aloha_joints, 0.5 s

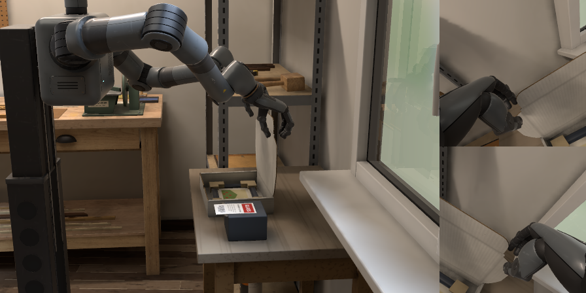R joints 93 55 -111 109 35 -41 104, 629 -50 267, 9 14 -99, 99 10 10, 25, tips 17 26 124, 25 68 125, 6 67 125, -14 68 121. L joints 18 50 -27 118 25 -70 56, 597 225 269, 12 -13 -98, -99 -12 -11, 25, tips 17 -25 123, 25 -67 125, 6 -67 124, -14 -68 121. Torso joints 808. Base. Camera 446 -1736 699, 1 96 -27, 100 -1 0
[0.321, 0.881, -0.469, 2.062, 0.445, -1.224, 0.979, 0.27, 0.017, -0.025, 0.123, 0.025, -0.067, 0.125, 0.006, -0.067, 0.124, -0.014, -0.068, 0.121, 1.615, 0.968, -1.937, 1.896, 0.619, -0.712, 1.819, 0.26, 0.017, 0.026, 0.124, 0.025, 0.068, 0.125, 0.006, 0.067, 0.125, -0.014, 0.068, 0.121, 0.808, 0.000, 0.000, 0.000]

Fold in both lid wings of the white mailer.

[0.276, 0.840, -0.518, 2.008, 0.364, -1.144, 0.989, 0.11, 0.017, -0.032, 0.123, 0.025, -0.058, 0.125, 0.006, -0.058, 0.125, -0.014, -0.059, 0.121, 1.510, 0.905, -1.920, 1.831, 0.508, -0.717, 1.874, 0.10, 0.017, 0.033, 0.124, 0.024, 0.058, 0.125, 0.006, 0.058, 0.125, -0.014, 0.059, 0.121, 0.808, 0.000, 0.000, 0.001]
